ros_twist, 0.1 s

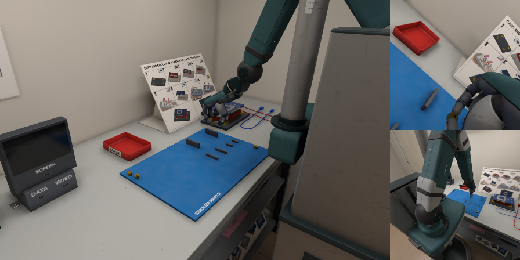R 80 472 104, 0 0 -100, 7 100 0, 2, tips 18 34 106, 19 57 108, 6 45 63. Base. Camera -625 25 478, 72 54 -43, 60 -80 2

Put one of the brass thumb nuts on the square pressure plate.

twist: {linear: {x: 0.181, y: 0.152, z: -0.003}, angular: {x: -0.01, y: 0.02, z: -0.31}}
gripper: {position: 0.000}
thumb: {thumb_x: 0.000, thumb_y: 0.000, thumb_z: 0.000}
index: {index_x: 0.000, index_y: 0.000, index_z: 0.000}
middle: {middle_x: 0.000, middle_y: 0.000, middle_z: 0.000}
cmd_vel: {linear: {x: 0.000, y: 0.000}, angular: {z: 0.00}}
